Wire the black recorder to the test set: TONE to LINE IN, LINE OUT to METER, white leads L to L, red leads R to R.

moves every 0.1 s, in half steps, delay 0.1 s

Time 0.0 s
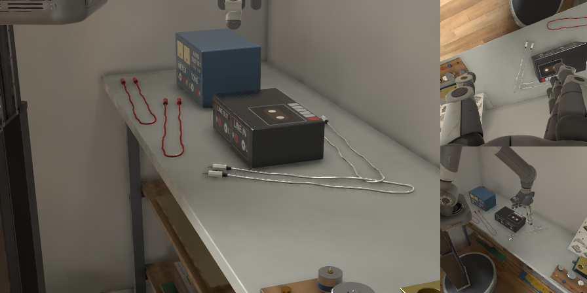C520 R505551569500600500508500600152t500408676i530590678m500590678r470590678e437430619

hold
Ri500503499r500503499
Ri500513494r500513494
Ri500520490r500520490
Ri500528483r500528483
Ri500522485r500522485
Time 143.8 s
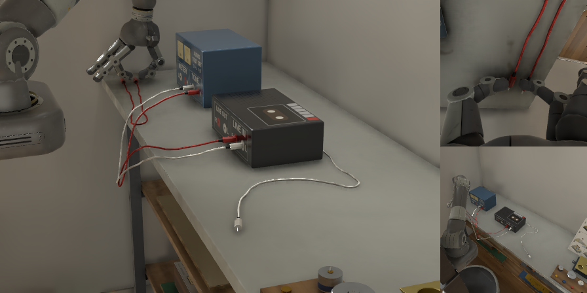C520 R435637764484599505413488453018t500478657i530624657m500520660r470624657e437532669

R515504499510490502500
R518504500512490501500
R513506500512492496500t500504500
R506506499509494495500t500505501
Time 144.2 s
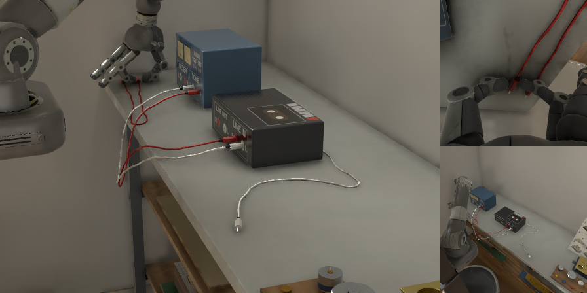C520 R438639764484598512416493446016t500480657i530624657m500520660r470624657e440531666

R502506499505498497500t500504501
Rt500503501
Rt500502501
Rt500502501
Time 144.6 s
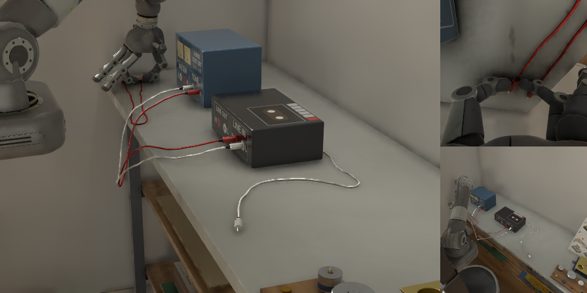C520 R439639764485598514417495445012t500484657i530624657m500520660r470624657e441530665

Rt500503501
hold
Rt500503501
Rt500499499i500499501m500496498
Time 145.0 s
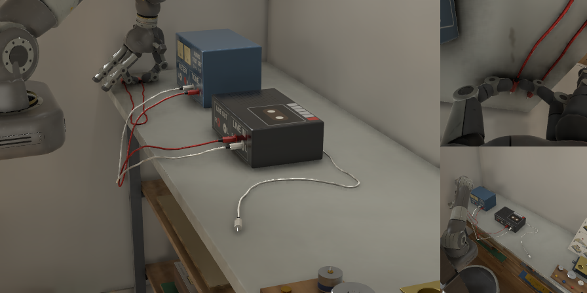C520 R439639764485598514417495445010t500486657i530624657m500520660r470624657e441530665

Rt500502497i500496504m500490495r500496503
Rt500506496i500493506m500484492r500492506
R499502498t500507496i500492506r500492506
Rt500508497i500492506m500488495r500492506
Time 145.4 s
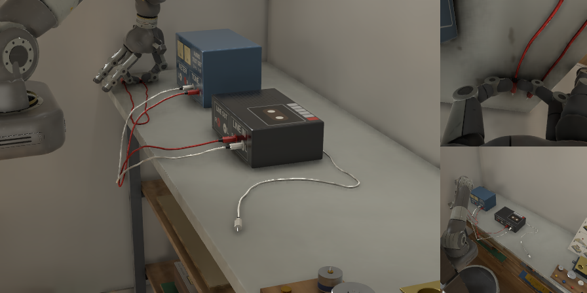C520 R438639764485598514417495445006t500486656i530620661m500515658r470619662e441530665

Rt500509496i500492506r500492506
Ri500492505m500488495r500492505
Ri500492505m500487494r500492505
Rt500509495i500492505r500492505
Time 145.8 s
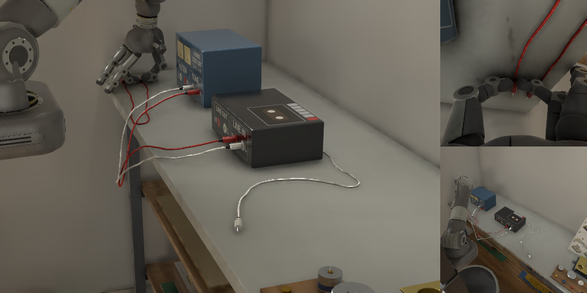C520 R438639764485598514417495445005t500487657i530614665m500515659r470609668e441530665

Ri500492505r500492505
Rr500492505
R501500502i500492505r500493504
R503496501
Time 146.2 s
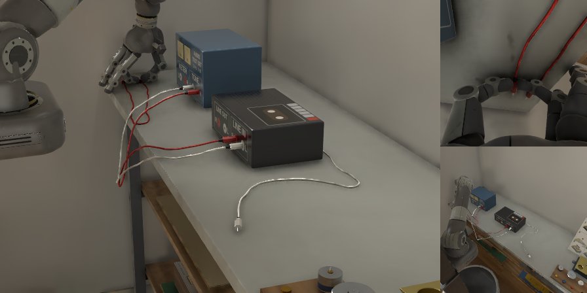C520 R438639763485598514417495445005t500487657i530613666m500515659r470600674e441530665

R503488496499506498500
R502478490499516498500i500492505
R500464478500532500500i500492505
R499458464498548501500i500492505
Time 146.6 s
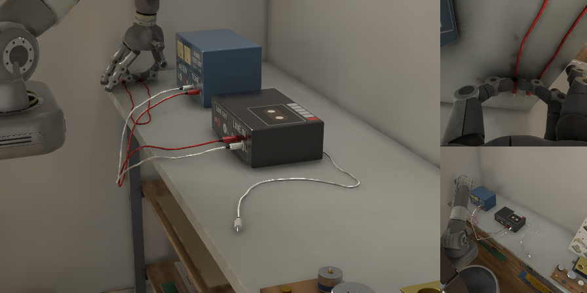C520 R438635762487598514412495453005t500487657i530606670m500515659r470597676e439524662

R503458453496564502500i500492504
R512464449496574505500i500492504
R521472449497578506500e463442463
R530478448497580506500e463450468
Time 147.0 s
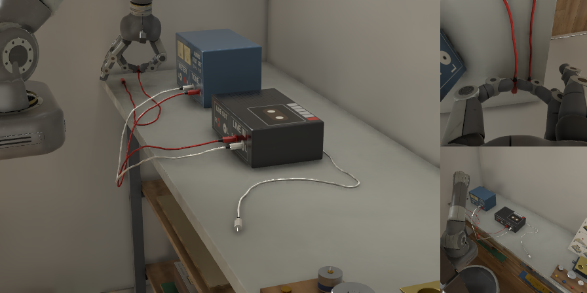C520 R441626750493598518401491510005t500488657i530596676m500515659r470597676e432510653

R532488449497580504500
R537498449497578504500
R539510450497578504500
R537516454498574501500
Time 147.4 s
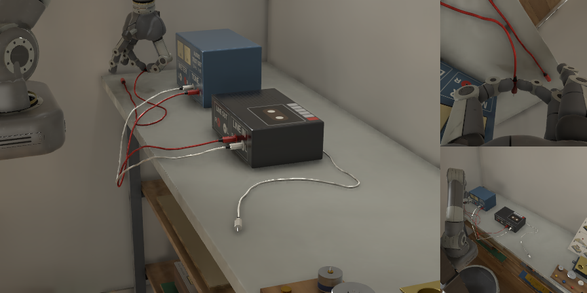C520 R448625741500598519420489559005t500488657i530595676m500515659r470597676e426503648

R532520461497564499500
R525518469499550498500
R517514480499530498500
R508506489499514498500
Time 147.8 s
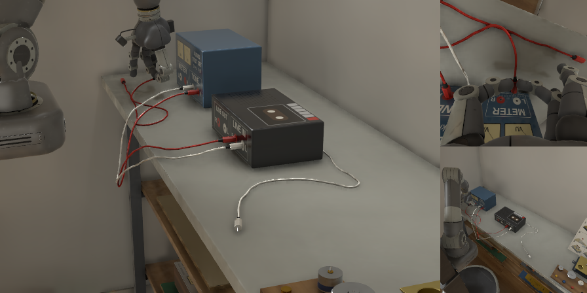C520 R455629733509598516454489588005t500488657i530595676m500515659r470597676e421501648

R503504496500506500500
Rt500506497i500499500m500491496r500499500
R500500500t500503498m500495498
Rr500499500
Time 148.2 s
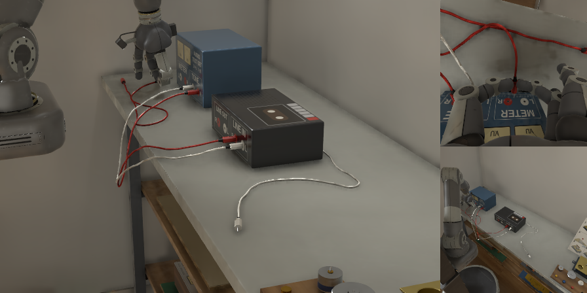C520 R456630732509598516458489590005t500487657i530594676m500516659r470596676e421501648

Rm500495498r500498500
hold
R502502499500502500500
R508506498500506500500
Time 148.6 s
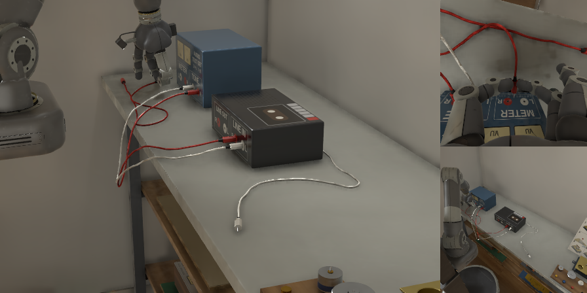C520 R455630732509598516458490590005t500487657i530594676m500516659r470594676e421501648

R518510500499510498500
R525512500501512497500
R526510502502508499500
R523504506502504499500
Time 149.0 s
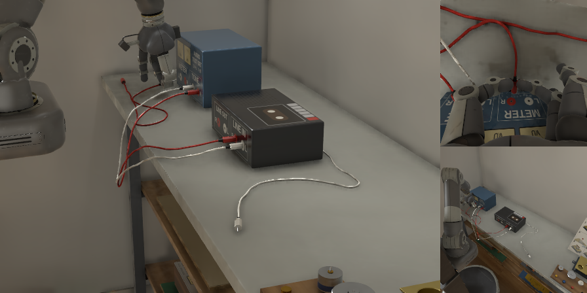C520 R460632732511598515464490593005t500487657i530594676m500516659r470594676e422503650

R519500506
R513500504
R511498503
R510498502500498500500
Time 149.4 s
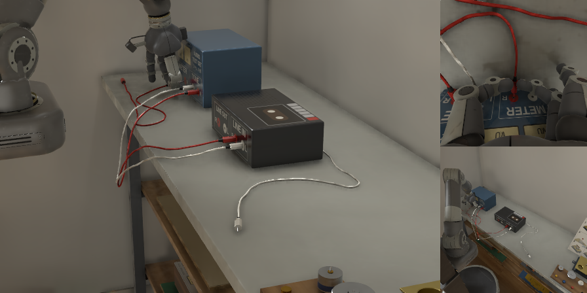C520 R463633733512598515465490593005t500487657i530594676m500516659r470594676e424504651

R510496502500496500500t500505497i500501500m500494497r500501500
R510494502500496500500m500492497
R508492503502496499500t500507496m500490496
R509492504501496497500t500508495m500489495
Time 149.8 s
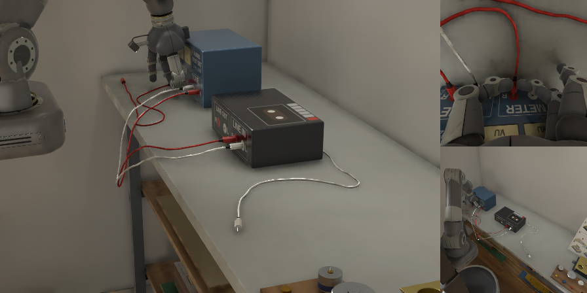C520 R464632734511598515462490592005t500487657i530595676m500515659r470595676e425504651

R508492503501496497500t500509494m500488494
R506494503502496499500m500487493
Rt500510493
hold
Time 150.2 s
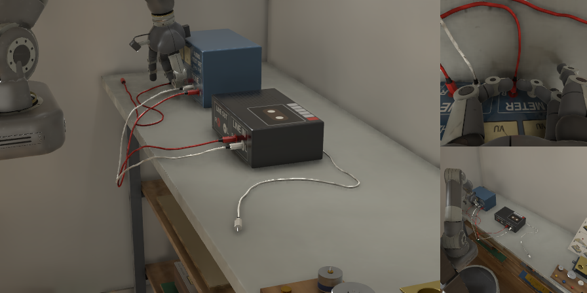C520 R465631734511598516459490591005t500487658i530595676m500515659r470595676e425504650

hold
R502496504t500505497m500493497
R499496503t500499500m500499500
R497496504t500498500m500501500
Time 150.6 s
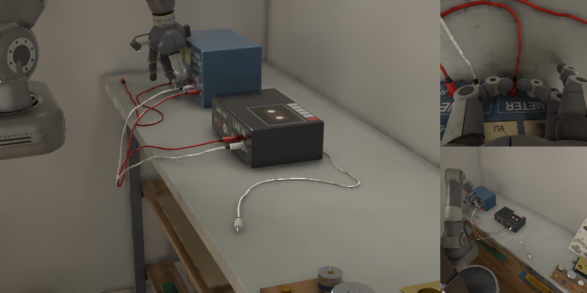C520 R465631734511598516459490590005t500486658i530595676m500515660r470595676e425504650

R498496505500500500500t500497500m500503500
Rt500497500m500504500
R499500503m500502500
R496500500m500499500
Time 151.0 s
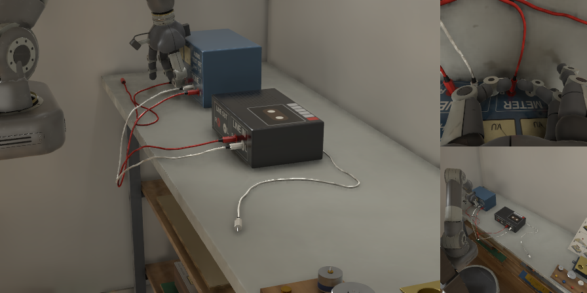C520 R465631735511598516459490590012t500483658i530595676m500518660r470595676e425505651

R495500498501500497500
R491502496503500496500t500499500i500502499m500499500r500502499
R486502494503500496500t500504500i500530481m500497501r500530481
R487502496502500495500t500505500m500496501
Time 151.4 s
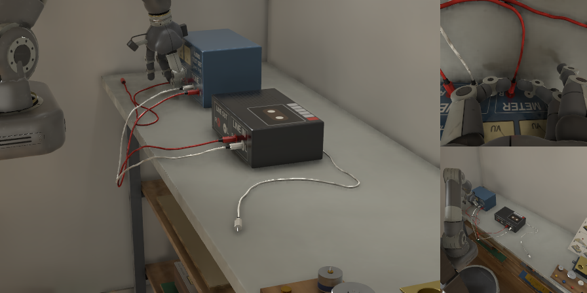C520 R463631734513598518458489590010t500483658i530602673m500516660r470602673e423503650

R492502497m500495500
Rt500501500m500494500
Rm500499499
Rt500502498i500499501m500495497r500499500
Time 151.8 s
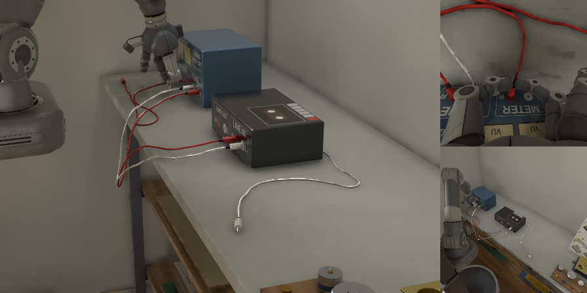C520 R462632734515597518458490590002t500486658i530624657m500512661r470624658e421503650

Rt500505497i500494505m500493496r500495504
Rt500503498i500492506m500495498r500493506
Ri500492506r500496503
Ri500492506
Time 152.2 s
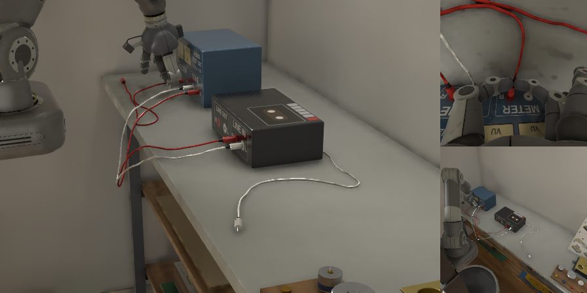C520 R462632734515597518458490590000t500487658i530616664m500510659r470615665e421503650

Ri500492505r500499501
Ri500492505r500497502
R503498501
R505498502i500497502
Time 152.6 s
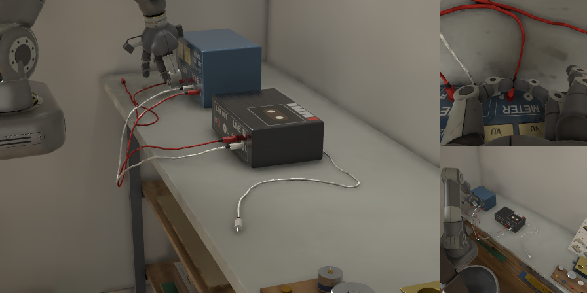C520 R462631734515597518458490590000t500487658i530608669m500510659r470612667e422503650

R508498503503498501500r500498501
R511498503505498502500r500498501
R513498502511500503500i500502499
R513498502516500505500i500503498
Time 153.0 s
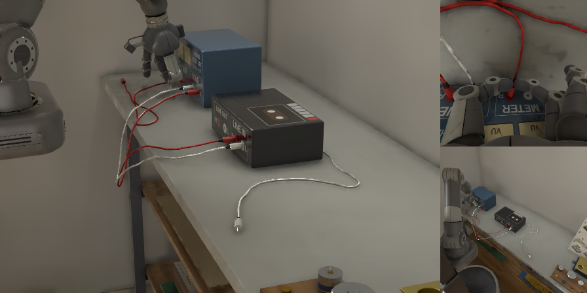C520 R462631734512596523458484589000t500487658i530607670m500510659r470610668e424502649

R513498502518500504500t500503499i500504497r500501499
R513498502515500503500i500504497r500502498
R513498502503500501500i500504498r500503498
R513498504492500497500
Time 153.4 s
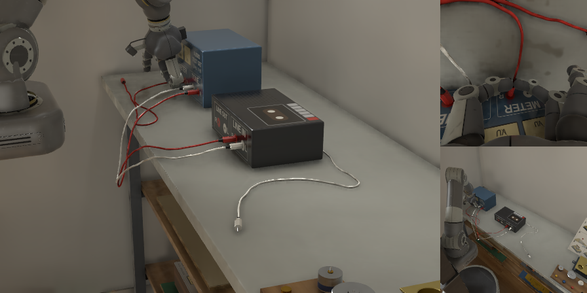C520 R463631734511595530459477588000t500487658i530612667m500510659r470611667e427501645

R510498506486500494500i500502499r500502499
R512498505483500493500
R512498505488500495500
R512498505494500497500
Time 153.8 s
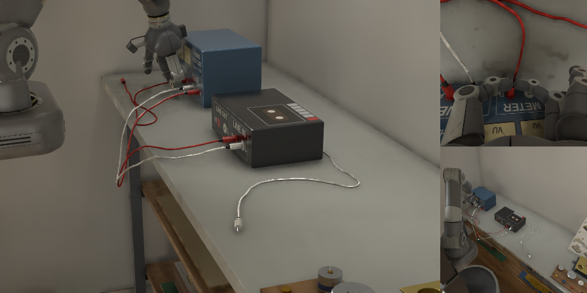C520 R463631734514597520458488590000t500487658i530613666m500510659r470613666e423503650

R512498505496500497500
R509498504
R505498502
R502500499
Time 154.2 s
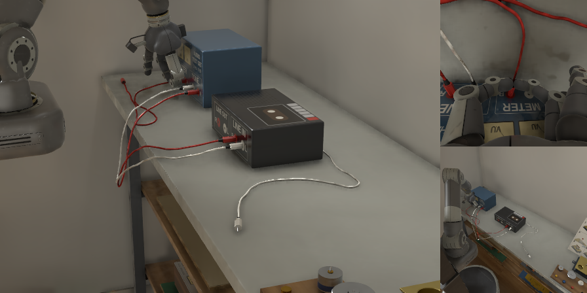C520 R463631734515597518458490590000t500487658i530614666m500510659r470613666e423503650

R499500498
R497500499
R497500499
R497500499i500498501r500499501
R496500500t500503498i500496502r500496502
Ri500495503r500495503
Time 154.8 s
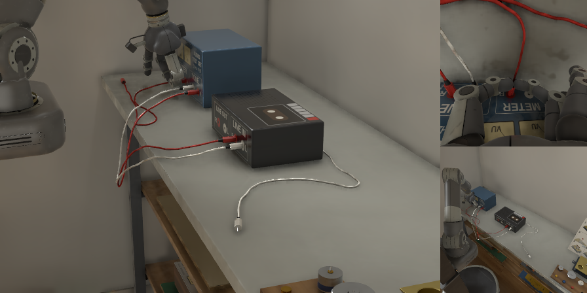C520 R463631734515597518458490590000t500487658i530610668m500510659r470611668e422503650

Ri500496503
R500500500t500501499i500502499m500499499r500503498
R501500502t500496499i500510493m500505500r500511493
R503500501t500492500i500515489m500509500r500515489
Rt500492500i500513490m500509501
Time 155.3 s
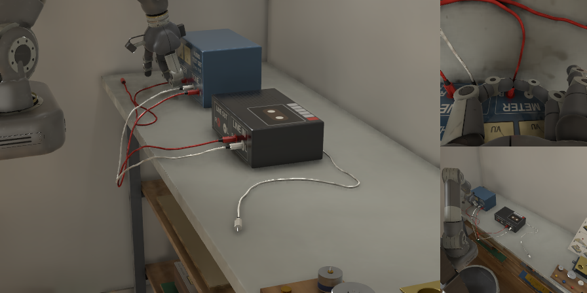C520 R463631734515597518458490590003t500485657i530614665m500512659r470617664e422503650

Rr500505495
Rr500504496
Rt500499500r500504496
R500498500r500503497
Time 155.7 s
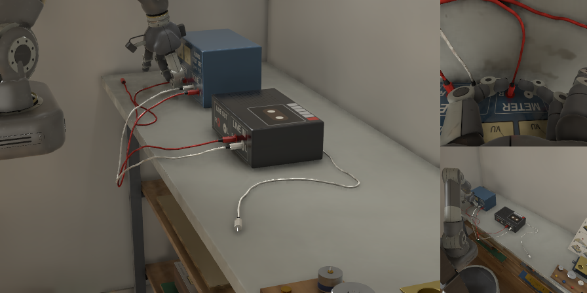C520 R463631734515597518458490590017t500479657i530624657m500519660r470621660e422503650

R499494498
R495486498
R488480499500504500500t500499500m500502500r500503497
R471476506499518503500r500503497
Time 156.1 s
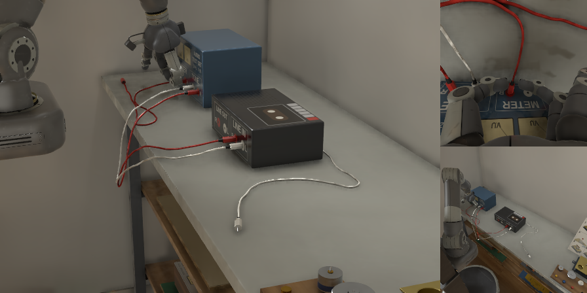C520 R461628734515597518461489592018t500478658i530624657m500520660r470619662e421502649

R455478512496532505500r500503497
R437486522495552507500r500506495
R426494532496570509500
R424500535497580511500r500507493
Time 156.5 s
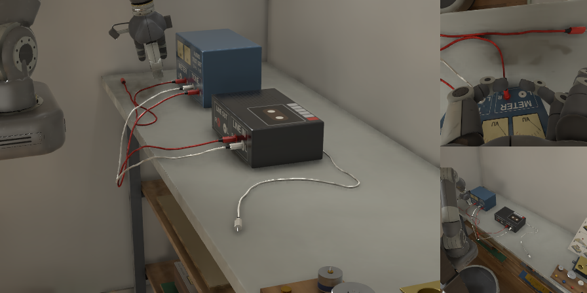C520 R447625740515599508505491599020t500478657i530624657m500521660r470623659e411503655

R427502538498584513500r500503497
R431502536500584513500r500502498e456528541
R434502537505586513500r500504496
R440502536506586512500
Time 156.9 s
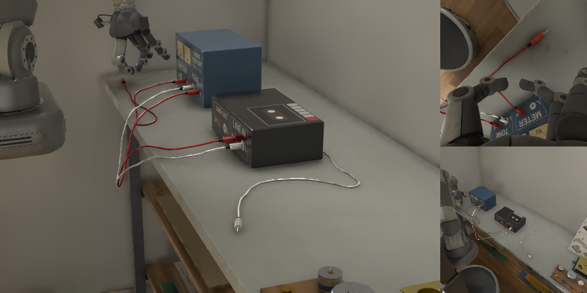C520 R433626747508600502560493580020t500478657i530625657m500521660r470622660e402508663

R452504534508584511500r500504496
R468504535510584511500r500503497
R484502533512580510500
R498502530511568508500
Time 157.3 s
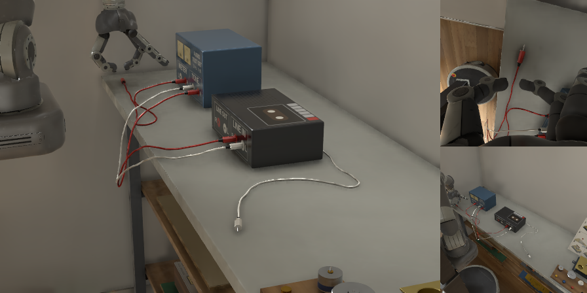C520 R425626755502600505596496528020t500478657i530625657m500521660r470622660e396512668

R508502525507552505500r500503497
R510502515505532502500
R505500506504516500500
R501498502503506501500r500503497
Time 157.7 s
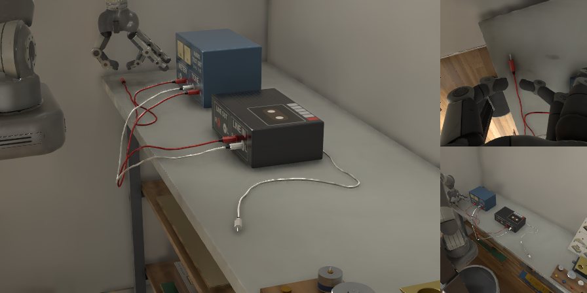C520 R427627758502600509600498500020t500478657i530625657m500521660r470621661e395514669

hold
hold
Rr500503497
hold
R501506502r500503497
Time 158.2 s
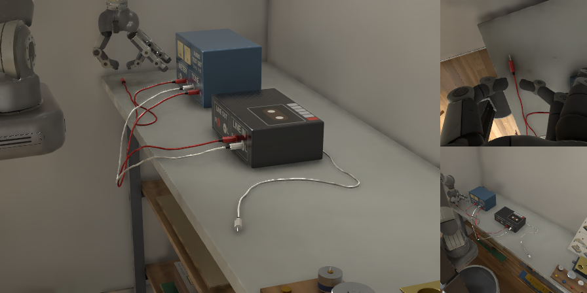C520 R427627759502600509600498499020t500478657i530625657m500521660r470619662e395514669

R500512504r500503497
R500522509r500506494
R500532513
R500538513
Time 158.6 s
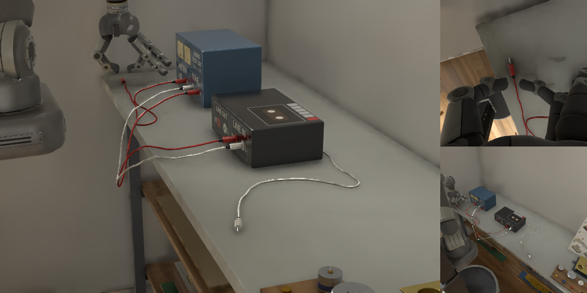C520 R427631761502600509600498499020t500478657i530625657m500521660r470618663e396517672

R500536509
R500528504
R501522502t500504500m500496500
R500514500t500505500m500495500
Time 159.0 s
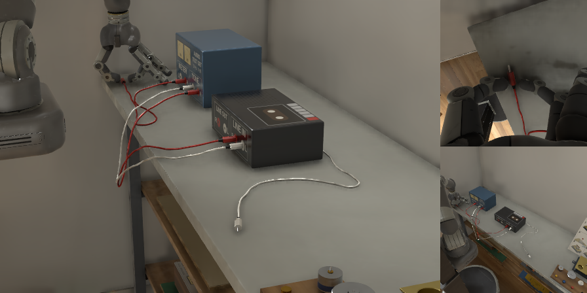C520 R427638762502600509600498499019t500478658i530625657m500520660r470619662e396521675

R500508500
Rt500504500m500495500
Rm500495500
Rt500498500m500499500
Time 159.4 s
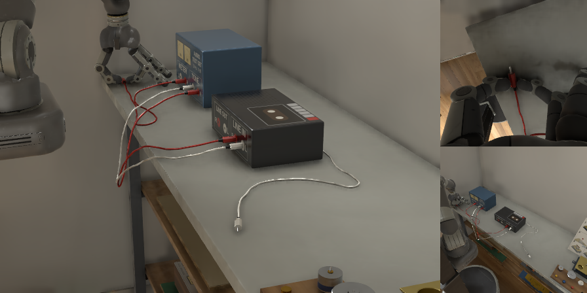C520 R427639762502600509600498499009t500483658i530625657m500515660r470620661e396521675

Rt500501498i500498501m500495497r500503497
Rt500505497i500495504m500490494r500499500
Rt500508496i500491507m500486492r500495504
Rt500508496i500492506r500493506
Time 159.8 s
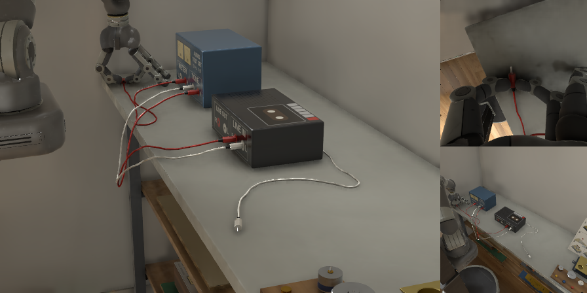C520 R427639762503600509600497499006t500483657i530616665m500512658r470618662e396522675

Rt500510496i500495504m500487494r500492506
Ri500498502r500492506
Ri500498501r500492506
R495502498t500510495m500486493
